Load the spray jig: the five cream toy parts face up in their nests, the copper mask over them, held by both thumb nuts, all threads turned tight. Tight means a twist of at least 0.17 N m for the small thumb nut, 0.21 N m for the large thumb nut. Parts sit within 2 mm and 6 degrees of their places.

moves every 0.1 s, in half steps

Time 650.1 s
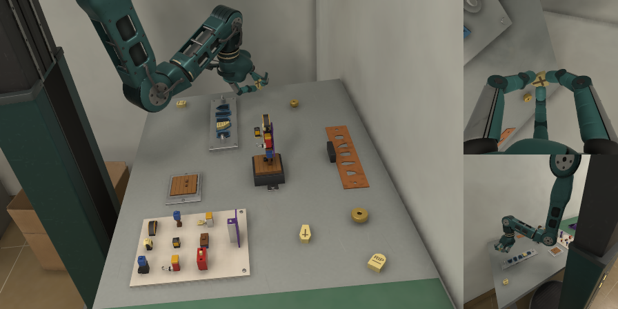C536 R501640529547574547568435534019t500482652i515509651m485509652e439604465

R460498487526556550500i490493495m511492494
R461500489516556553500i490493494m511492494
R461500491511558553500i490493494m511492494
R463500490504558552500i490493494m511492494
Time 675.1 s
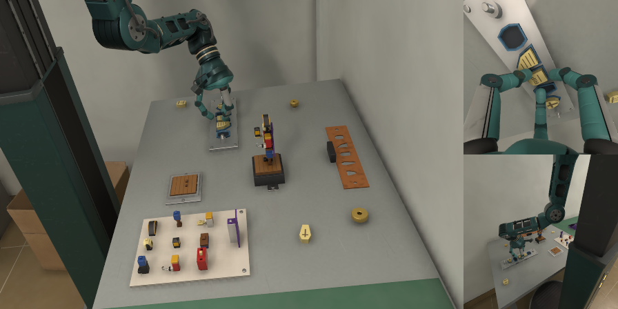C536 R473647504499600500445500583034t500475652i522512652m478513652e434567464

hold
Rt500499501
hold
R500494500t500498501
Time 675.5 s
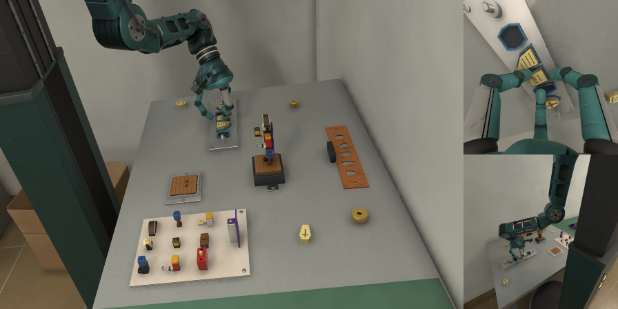C536 R473647504499600500445500583035t500475652i522513652m477513652e434567464

R498486501
R491476509t500499500
R481466521
R462466540500504500500t500501500
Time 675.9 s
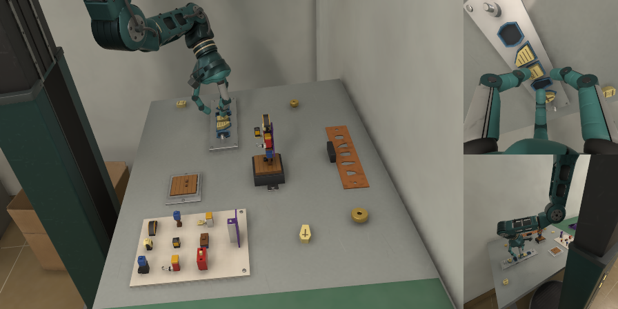C536 R472642506500600500445500583036t500473653i522513652m477513652e434567463

R442476561500510500500
R428486575504512500500
R424494580513512498500
R423500578514512497500
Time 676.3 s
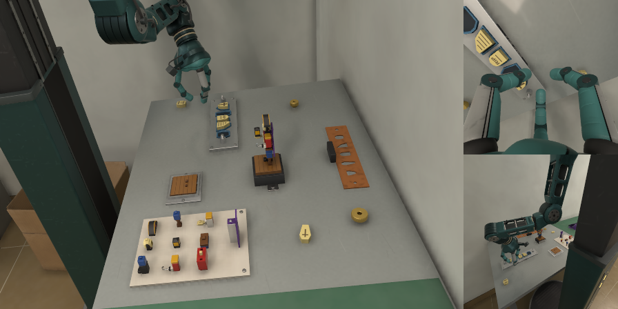C536 R458639521501600504451497587036t500474653i522513652m477513652e434566471

R425504577513512500500
R435508567504510503500
R452516552491508505500
R472520533487504505500
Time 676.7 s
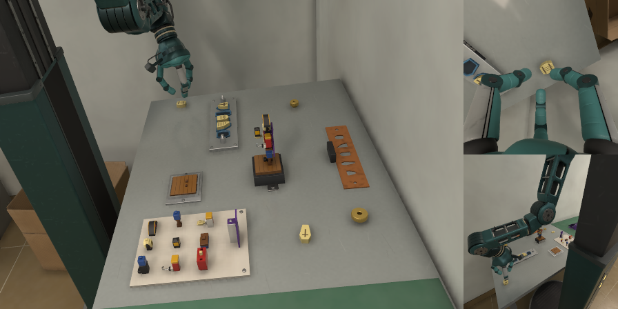C536 R444641534502600506458496591036t500474653i522513652m477513652e432563484

R489518517489500505500
R496512505493500504500
hold
hold
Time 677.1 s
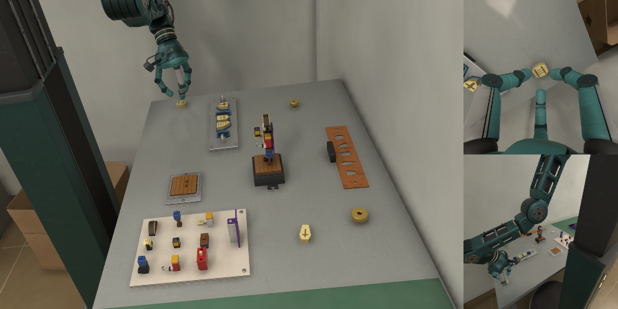C536 R442643537500600500458500591036t500474653i522513652m477513652e432560492

hold
hold
R502516499i501500500
R502532499
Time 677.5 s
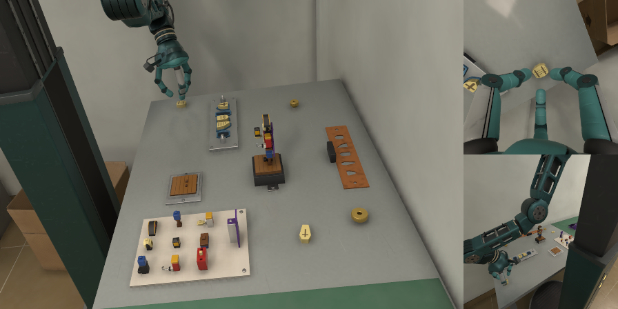C536 R442644536500600500458500591036t500474653i522513652m477513652e432560492

R500532500
R501526502
R500520500
R500512500
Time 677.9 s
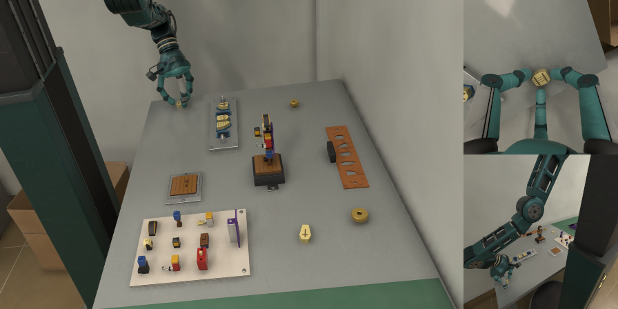C536 R442651537500600500458500591036t500474653i523513653m477513652e432558497

R499506498
R500502500
hold
hold
Rt500506500i496497500m504498500
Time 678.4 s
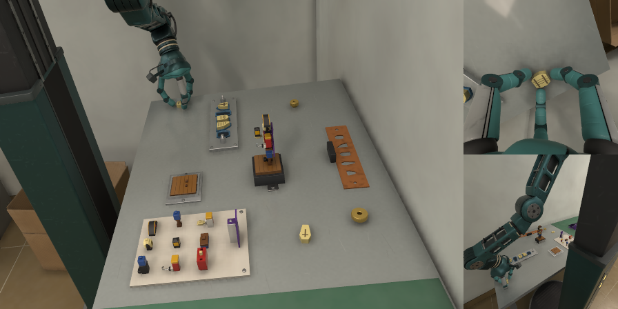C536 R442651536500600500458500591036t500474653i523513653m477513652e432557497

hold
Rt500506500i496497500m504498500
Rt500506500i495497500m504498500
Rt500506500i495497500m504498500
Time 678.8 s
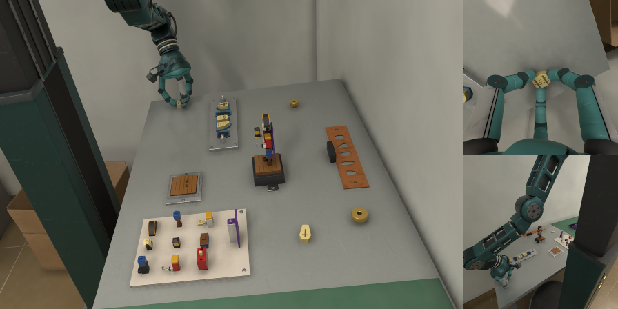C536 R442651536500600500458500591026t500480653i519511653m481511652e432557497

Rt500502499i498499499m501499499
Rt500505497i493496496m507496497
Rt500509495i488493493m512493494
Rt500511495i486492493m514492493
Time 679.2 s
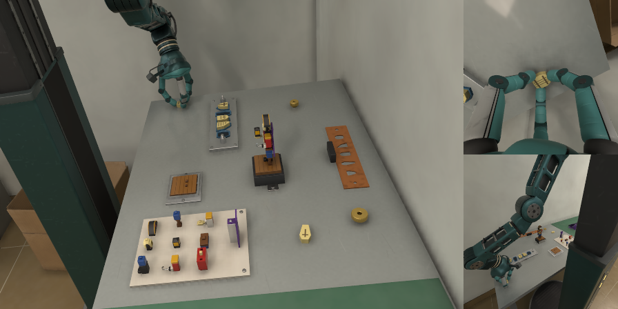C536 R442651536500600500458500591024t500482653i518510652m481511652e432558497

Rt500511495
R500494500
R502484499
R511470483500498500500
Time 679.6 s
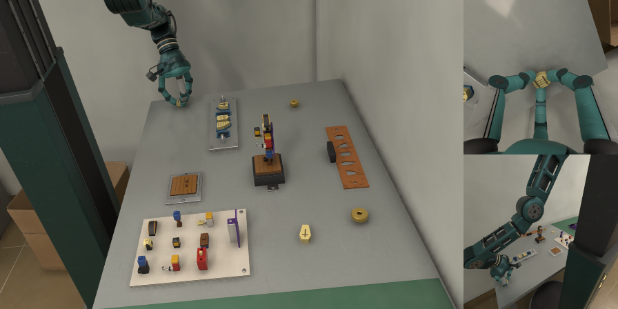C536 R442650536500600500458500591022t500482652i517510652m482510652e432558496

R526458459
R542456433500496500500
R559464409500494500500
R569478393500494500500
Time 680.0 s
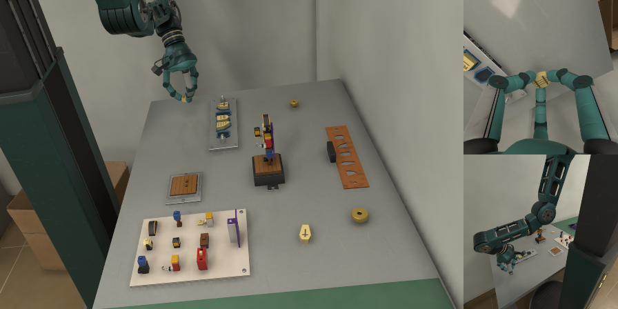C536 R449642527500600500456500590022t500482652i517510652m482510652e434565477

R570490387499494498500
R569498390499492498500
R570500392499492498500
R566504396499494498500
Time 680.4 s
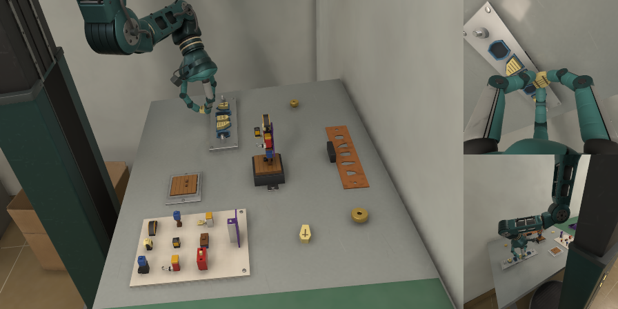C536 R466640501499600500451499587022t500482652i517510652m482510652e431568457

R557510410499496498500
R542516433499496498500
R525524460
R513522482
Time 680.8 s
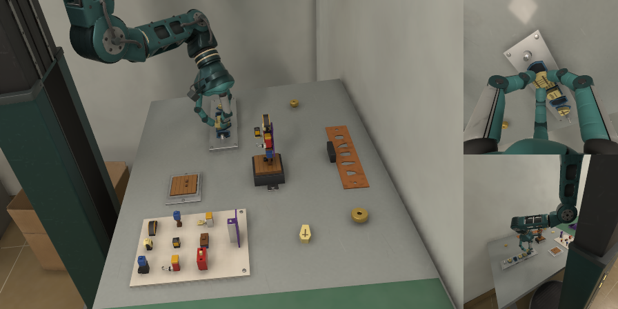C536 R474642487499600500449499586022t500482652i517510652m482510652e426567452

hold
R502502499
hold
hold
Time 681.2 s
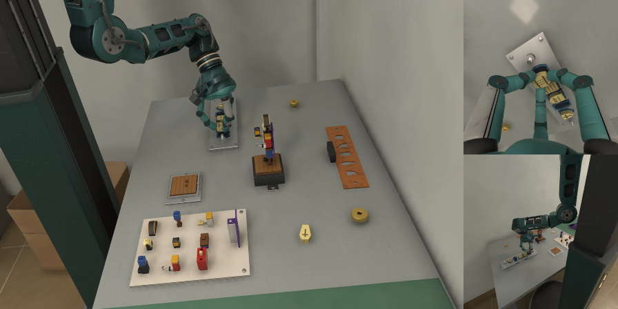C536 R475645485500600500449500586022t500482652i517510652m482510652e426567452

R499510498500502500500
R498520496500504500500
R501518497
R502512499
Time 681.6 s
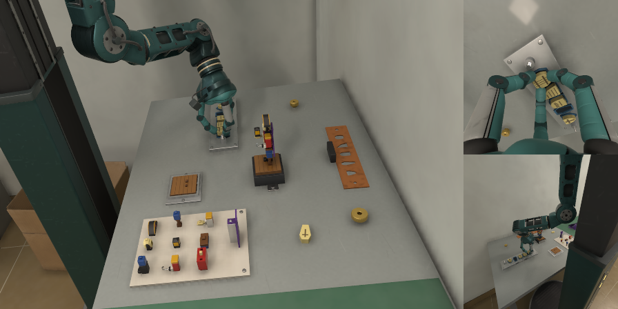C536 R475647485500600500450500587022t500482652i517510652m482510652e427567452

R500508500
R500508500
R500506500
hold
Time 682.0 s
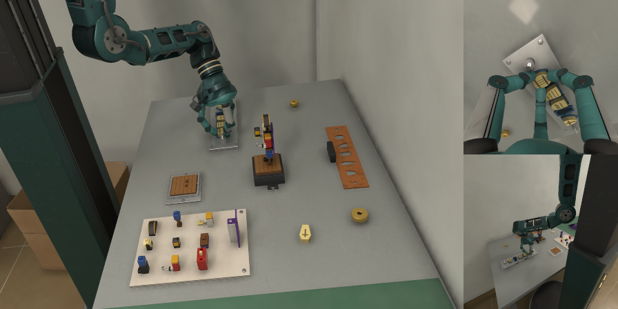C536 R475649485500600500450500587022t500482652i517510652m483510652e427567453

hold
Rt500505498i493496497m506496497
Rt500499500i499500500m501500500
Ri501500500m499500500
Rt500499500i501501500m499501501
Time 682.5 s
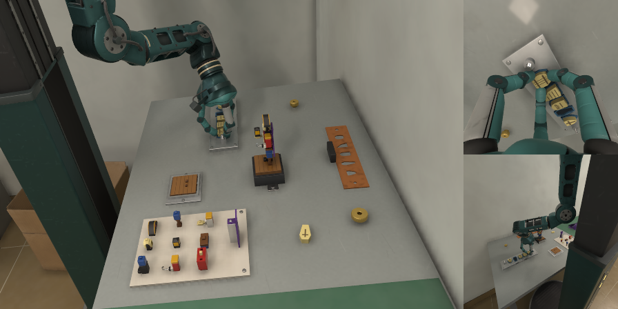C536 R475649485500600500450500587025t500480653i518511653m482510651e427567453

Rt500499499i502501499m498501500
Rt500498500i502501500m497502501
Rt500494500i504502500m494504501
Rt500495500i502501500m493504502
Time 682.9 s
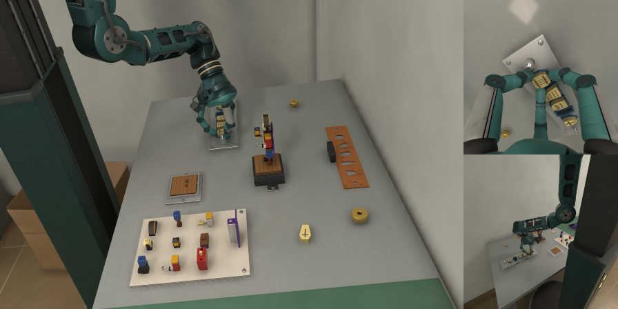C536 R475649485500600500450500587030t500478653i521512652m480512652e427567453

Rm496502501
Rm500500501
Rm502499500
hold
R499494498
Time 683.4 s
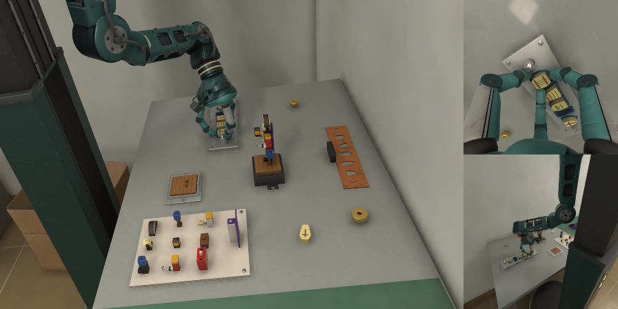C536 R475649485500600500450500587035t500474652i522513652m477513653e427567453

R500486496
R500472491
R500458482500502500500
R500440469500504500500
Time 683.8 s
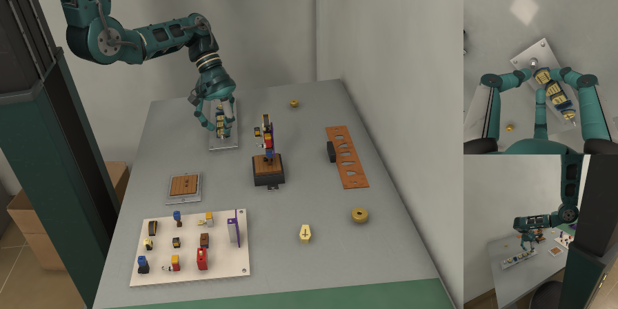C536 R475642482500600500451500587035t500474652i522513652m478513653e425567450

R499422451500510500500
R500412435500514500500
R503410422500518500500
R507416413500520500500
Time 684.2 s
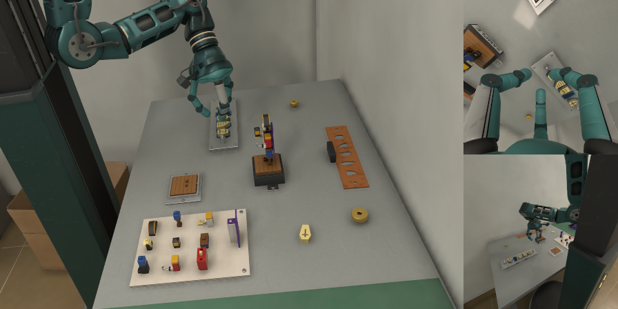C536 R476626470500600501459499591035t500474652i522513652m478513653e416566446

R510424405498522501500i501500500
R517440397498522501500
R525458391498522501500
R535474385497522499500
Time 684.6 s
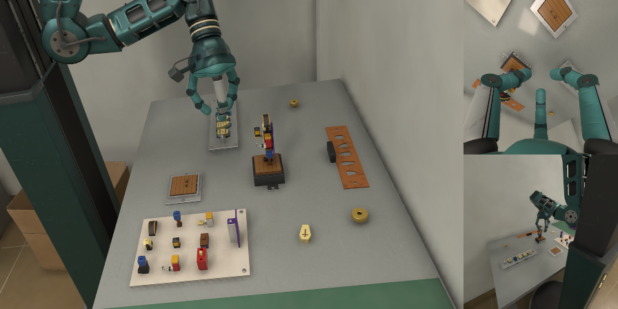C536 R479613449499600501474498597035t500474652i522513652m478513653e411565453

R541488382497522499500
R545498382497522499500
R551504386497520499500
R558516389497520499500
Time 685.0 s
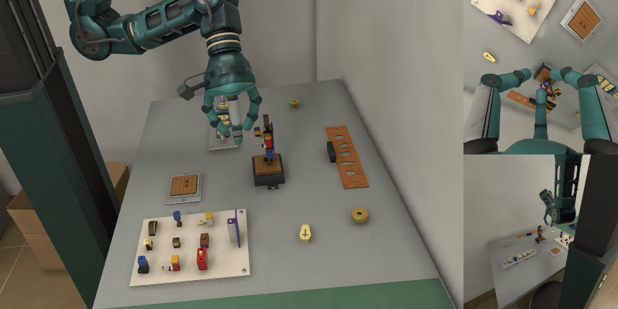C536 R489612421500600501492499600035t500474652i522513652m478513653e424567459

R562530394497522499500
R562546403497522499500
R563560413497522499500
R563574425498522501500
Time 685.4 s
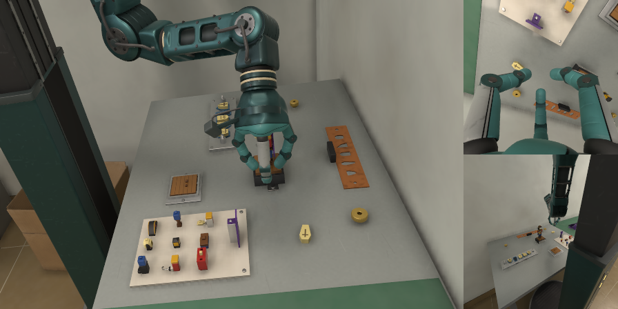C536 R502622402500600501508499600035t500474652i522513652m478513653e443567451

R562584432497520499500
R554582443497516499500
R543574457497510499500
R530560471499506498500
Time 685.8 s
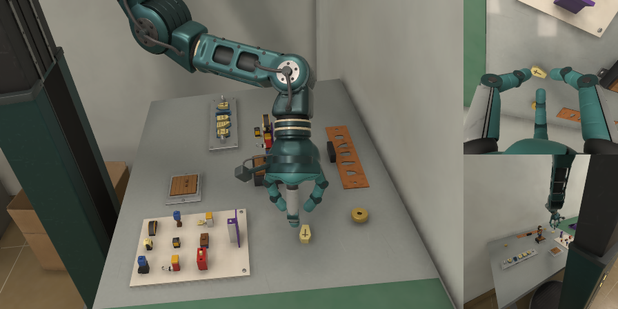C536 R512637391499600500517500599035t500474652i522513652m478513653e460561440

R517542485
R508524494
hold
hold
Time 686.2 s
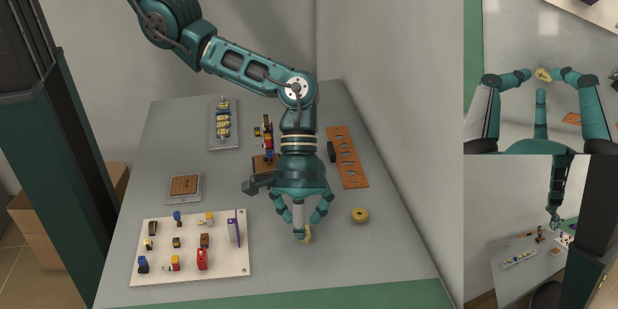C536 R514643389500600500518500598035t500474652i522513652m478513653e465558437

hold
hold
R500486500t500502499i498499499m503498499
R501476502t500505498i494496497m507496497
R506486504t500501499i498499499m502499499
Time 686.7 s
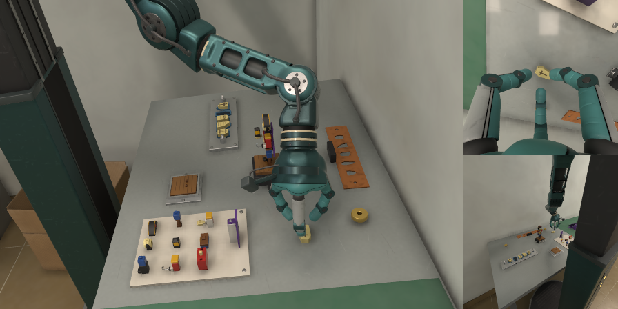C536 R514641389500600500518500598033t500475652i522512652m479512652e464558437

R510502506500498500500t500504499i495497498m505497498
R511514503t500506498i493496497m507496497
R505520502i492495497m508495497
R500514500t500496502i505503503m495503503
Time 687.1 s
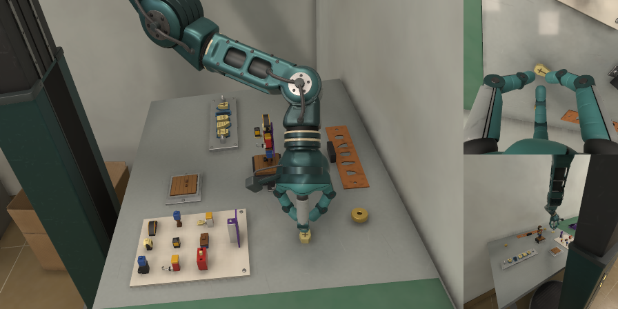C536 R516643390500600500517500599016t500482649i513508648m487507649e466557437

hold
hold
Rm496502501
R500502500
